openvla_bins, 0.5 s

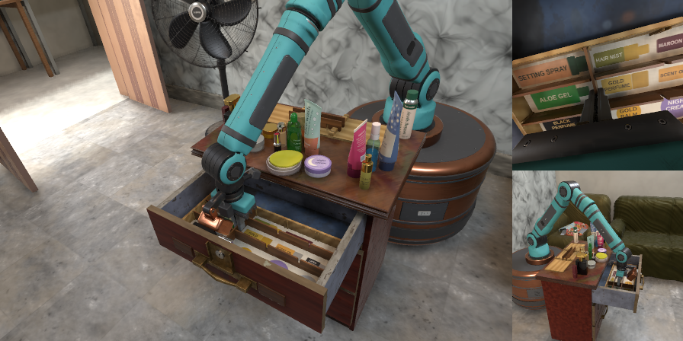R -47 151 927, 13 75 65, 83 27 -48, 3. Camera 1152, -8 -80 -59

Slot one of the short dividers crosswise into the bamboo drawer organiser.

128 127 127 128 128 128 32
